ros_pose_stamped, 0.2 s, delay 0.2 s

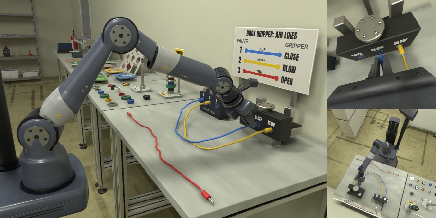R 740 -144 70, 67 1 -74, 0 -100 -1, 12. Base. Camera 69 -842 411, 40 86 -30, 91 -42 0
pose: {position: {x: 0.7403, y: -0.1437, z: 0.0696}, orientation: {x: -0.934, y: 0.000, z: -0.358, w: 0.004}}
gripper: {position: 0.0123}
base: {forward: 0.0000, left: 0.0000, turn_left: 0.000}

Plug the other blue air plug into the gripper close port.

pose: {position: {x: 0.7454, y: -0.1442, z: 0.0698}, orientation: {x: -0.933, y: 0.000, z: -0.359, w: 0.003}}
gripper: {position: 0.0003}
base: {forward: 0.0002, left: 0.0001, turn_left: 0.000}
